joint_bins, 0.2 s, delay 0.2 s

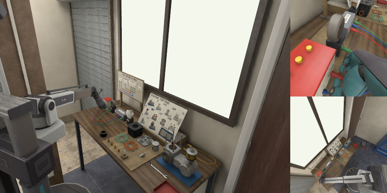R joints -15 75 300 148 76 -30, 844 92 806, 50 3 -87, -42 -87 -27, 6, tips 18 30 104, 18 66 105, 6 36 86, -8 31 78, -18 32 69. Torso joints 706. Base. Camera -615 -978 1729, 84 35 -40, 40 -92 4

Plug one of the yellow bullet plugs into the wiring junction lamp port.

129 133 105 119 138 125 16 128 128 128 128 128 128 128 128 128 128 128 128 128 128 128 128 128 128 128
